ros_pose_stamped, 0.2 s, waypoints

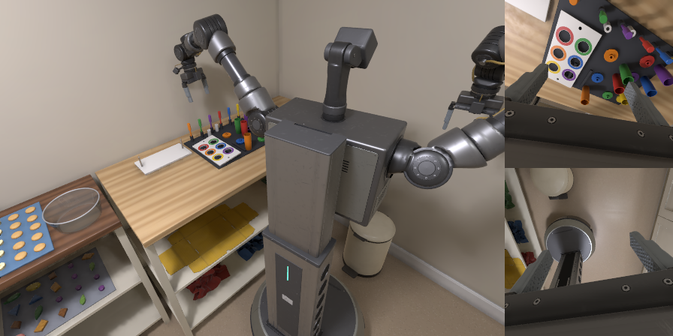R 427 -310 272, 0 0 -100, 0 -100 0, 110. L 189 766 264, 2 -19 -98, 100 9 0, 109. Base. Camera -635 -289 754, 60 54 -59, 63 -77 -7
right_pose: {position: {x: 0.4267, y: -0.3098, z: 0.2716}, orientation: {x: 1.000, y: 0.000, z: 0.000, w: 0.000}}
right_gripper: {position: 0.1100}
left_pose: {position: {x: 0.1893, y: 0.7659, z: 0.2644}, orientation: {x: 0.673, y: 0.734, z: -0.064, w: 0.070}}
left_gripper: {position: 0.1091}
base: {forward: 0.0000, left: 0.0000, turn_left: 0.000}

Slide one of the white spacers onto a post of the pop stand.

right_pose: {position: {x: 0.4268, y: -0.3102, z: 0.2714}, orientation: {x: 1.000, y: 0.000, z: 0.000, w: 0.000}}
left_pose: {position: {x: 0.2063, y: 0.7703, z: 0.2746}, orientation: {x: 0.582, y: 0.809, z: -0.057, w: 0.060}}
left_gripper: {position: 0.0400}
base: {forward: -0.0001, left: 0.0000, turn_left: -0.001}
